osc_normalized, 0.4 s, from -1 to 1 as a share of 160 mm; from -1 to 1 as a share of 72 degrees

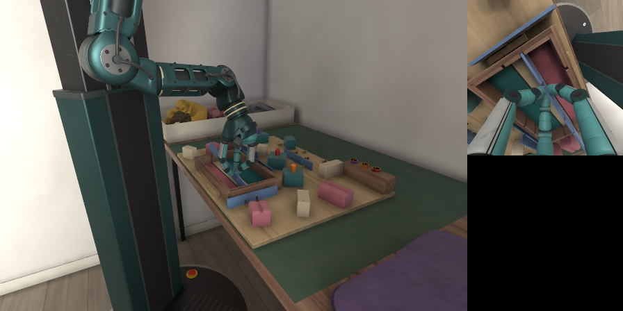R 178 119 60, -12 0 -99, -99 10 12, 0, tips 0 -6 150, 10 6 152, -5 3 151. Base. Camera 488 -470 374, -44 82 -37, 89 46 -2

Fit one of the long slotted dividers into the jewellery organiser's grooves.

[0.002, 0.000, -0.024, 0.011, 0.012, 0.000, 0.71, 0.000, 0.000, 0.000, 0.000, 0.000, 0.000, 0.000, 0.000, 0.000, 0.000, 0.000, 0.000]
